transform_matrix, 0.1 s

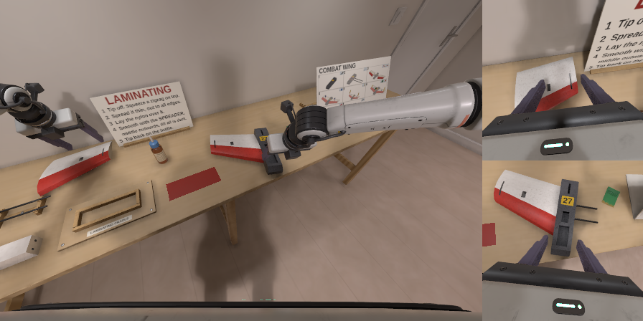R 551 -126 77, 47 8 -88, 17 -99 0, 74. L 608 601 89, 39 19 -90, 45 -90 1, 92. Base. Head 0 49. Camera 148 0 506, 66 0 -75, 0 -100 0
right matrix: 0.864 0.167 0.474 0.551 0.145 -0.986 0.083 -0.126 0.481 -0.003 -0.877 0.077; gripper: 0.074
left matrix: 0.804 0.446 0.393 0.608 0.403 -0.895 0.190 0.601 0.436 0.005 -0.900 0.089; gripper: 0.092
base: 0.000 0.000 0.000
head: 0.001 0.849

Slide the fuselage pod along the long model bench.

right matrix: 0.865 0.167 0.474 0.551 0.145 -0.986 0.083 -0.126 0.481 -0.003 -0.877 0.058
left matrix: 0.804 0.446 0.393 0.607 0.403 -0.895 0.190 0.600 0.436 0.005 -0.900 0.089
head: -0.001 0.848
